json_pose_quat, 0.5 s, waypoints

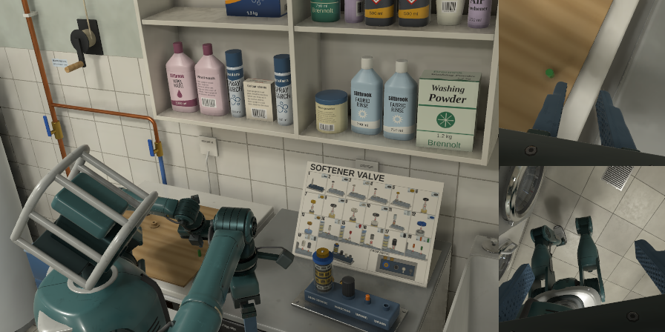R 311 -165 345, 0 0 -100, 0 -100 0, 110. L 297 499 80, 23 44 -87, 89 -45 1, 33. Base. Camera 212 -1007 1092, 14 88 -45, 98 -20 -9
{"right": {"position": [0.311, -0.165, 0.345], "rotation": [0.001, -1.000, 0.000, 0.000], "gripper": 0.110}, "left": {"position": [0.297, 0.499, 0.080], "rotation": [0.132, -0.823, -0.506, -0.222], "gripper": 0.033}, "base": [0.000, 0.000, 0.000]}

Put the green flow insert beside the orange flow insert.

{"left": {"position": [0.271, 0.543, 0.056], "rotation": [0.135, -0.814, -0.521, -0.220]}}
